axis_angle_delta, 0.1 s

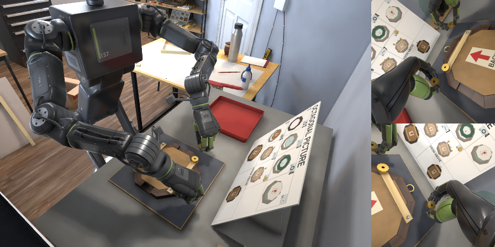R 656 -181 70, -1 0 -100, 77 63 -1, 16, tips 15 31 124, 23 63 125, 6 62 125, -10 43 56, -22 42 51. L 564 10 70, -1 1 -100, -92 39 1, 16, tips 15 -32 124, 24 -62 125, 6 -63 125, -11 -43 56, -22 -42 51. Base. Camera 876 -457 632, -50 59 -64, 75 67 4

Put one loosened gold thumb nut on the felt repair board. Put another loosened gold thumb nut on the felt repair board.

right position: 0.9 0.1 -3.2; rotation: 0.00 -0.03 -1.00 8.8; gripper: 0.1; thumb: 0.1 1.5 -0.5; index: -0.1 -0.8 -0.2; middle: 0.0 -0.8 -0.3; ring: 0.0 0.0 0.0; little: 0.0 0.0 0.0
left position: 2.1 1.2 -3.1; rotation: -0.05 -0.06 -1.00 7.8; gripper: 0.1; thumb: 0.1 -1.5 -0.5; index: -0.1 0.8 -0.3; middle: 0.0 0.7 -0.3; ring: 0.0 0.0 0.0; little: 0.0 0.0 0.0
base: 0.0 0.0 0.0
